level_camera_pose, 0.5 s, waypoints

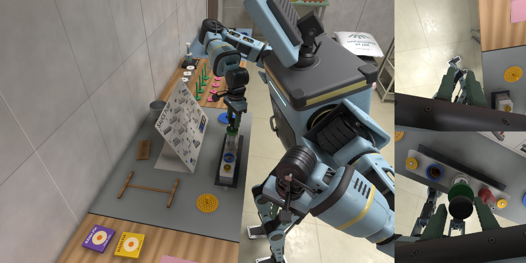R 137 687 882, -1 100 -1, -42 1 91, 48. L 208 639 390, 0 100 0, -82 0 57, 20. Base. Camera 916, -2 64 77, 100 3 0
R534672471499600499458501591048 L552660347500600500418500557020 B500500500

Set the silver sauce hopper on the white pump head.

R532662473499600499457500590088
